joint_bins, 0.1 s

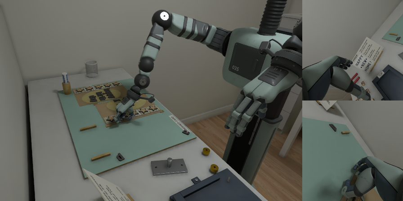R joints 112 27 28 96 18 17 -31, 574 -207 30, 0 0 -100, 100 10 0, 21, tips 14 16 91, 14 63 92, 5 36 62, -9 34 55. L joints 153 52 53 105 70 -11 -40, 504 295 347, 0 0 -100, -100 0 0, 81, tips 13 10 103, 18 -89 104, 3 -89 105, -11 -90 102. Torso joints 746. Base. Camera 856 492 584, -44 -74 -50, -87 49 5

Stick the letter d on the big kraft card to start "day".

123 116 134 115 133 122 134 66 128 128 128 128 128 128 128 128 128 128 128 128 128 128 128 128 128 128 128 255 128 128 128 128 128 128 128 128 128 128 128 128 128 128 128 128
